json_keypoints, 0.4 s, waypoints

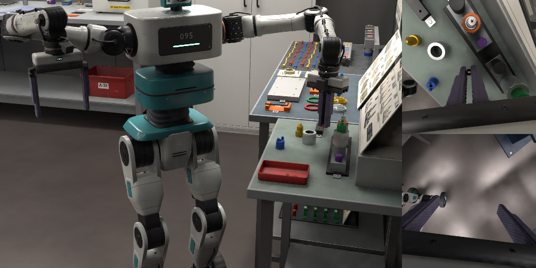R 342 -487 246, 0 0 -100, 0 -100 0, 128. L 498 341 110, 0 -1 -100, 94 35 0, 10. Base. Camera 1883 -815 771, -83 42 -37, 45 89 -1
{"right": {"points": [341.7, -487.0, 365.9, 341.7, -412.9, 246.0, 341.7, -560.9, 245.8]}, "left": {"points": [497.9, 341.1, 229.7, 512.1, 345.8, 109.7, 484.0, 335.3, 109.7]}, "base": [0.0, 0.0, 0.000]}

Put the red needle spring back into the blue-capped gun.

{"right": {"points": [341.6, -486.9, 365.8, 341.7, -412.9, 245.8, 341.6, -560.9, 245.8]}, "left": {"points": [486.0, 415.1, 281.4, 494.8, 419.1, 161.4, 476.7, 410.6, 161.5]}, "base": [0.2, 0.0, 0.001]}
